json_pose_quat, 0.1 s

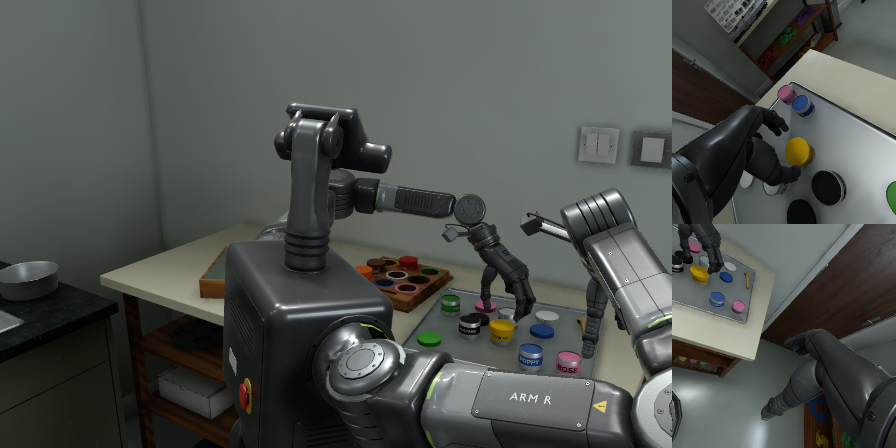R 416 -187 231, 0 0 -100, 94 34 0, 96, tips 15 -12 123, 21 106 124, 4 106 125, -13 107 122, -28 104 102. L 531 207 83, 0 0 -100, -42 91 0, 58, tips 15 -10 124, 24 -84 126, 7 -84 125, -10 -40 66, -21 -39 60. Base. Camera -221 -781 646, 34 89 -29, 93 -36 -1
{"right": {"position": [0.416, -0.187, 0.231], "rotation": [0.000, 0.573, 0.819, 0.001], "gripper": 0.096, "thumb": [0.015, -0.012, 0.123], "index": [0.021, 0.106, 0.124], "middle": [0.004, 0.106, 0.125], "ring": [-0.013, 0.107, 0.122], "little": [-0.028, 0.104, 0.102]}, "left": {"position": [0.531, 0.207, 0.083], "rotation": [0.002, 0.217, -0.976, -0.001], "gripper": 0.058, "thumb": [0.015, -0.010, 0.124], "index": [0.024, -0.084, 0.126], "middle": [0.007, -0.084, 0.125], "ring": [-0.010, -0.040, 0.066], "little": [-0.021, -0.039, 0.060]}, "base": [0.000, 0.000, 0.000]}

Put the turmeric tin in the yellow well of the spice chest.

{"left": {"position": [0.532, 0.207, 0.073], "gripper": 0.059, "index": [0.023, -0.084, 0.126], "ring": [-0.010, -0.040, 0.065]}}
